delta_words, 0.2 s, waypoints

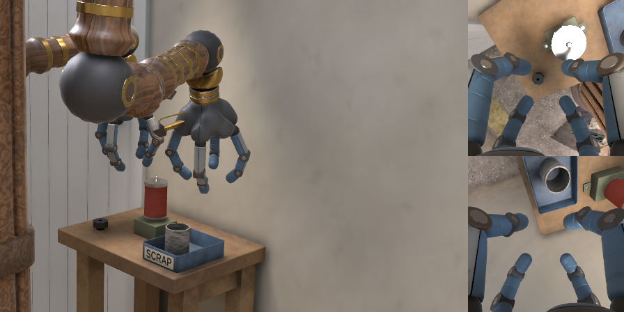R -31 442 1601, 8 95 30, 16 -31 94, 74, tips 0 -47 179, 46 0 178, 0 46 179, -46 0 179. L -222 463 1786, 8 99 12, 91 -3 -41, 66, tips 0 43 179, 42 1 179, 0 -42 179, -43 0 179. Camera 1450, 1 24 97, 100 -5 0

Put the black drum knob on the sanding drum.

R right 0 tipleft 1t500500500i500500500m500499500r500500500 L left 45 down 25 away 7 tipaway 1 open 1t500500500i500500500m500500500r500500500
